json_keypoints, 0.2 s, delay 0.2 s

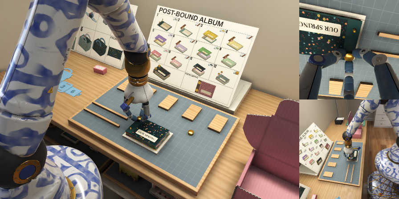R 462 11 68, 1 0 -100, 35 94 0, 17, tips 0 -16 148, 14 8 148, -15 9 148. Base. Camera -47 -367 658, 65 43 -63, 55 -83 0
{"arm": {"points": [461.0, 11.0, 187.5, 455.1, -6.1, 67.5, 468.1, 28.3, 67.6], "thumb": [0.0, -15.8, 147.9], "index": [13.9, 7.9, 147.9], "middle": [-15.3, 8.5, 147.9]}, "base": [0.0, 0.0, 0.000]}

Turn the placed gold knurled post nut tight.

{"arm": {"points": [461.1, 11.0, 184.7, 456.1, -3.7, 64.6, 467.3, 26.0, 64.7], "thumb": [0.0, 8.8, 132.2], "index": [-15.4, -7.5, 125.2], "middle": [15.3, -10.0, 124.5]}}
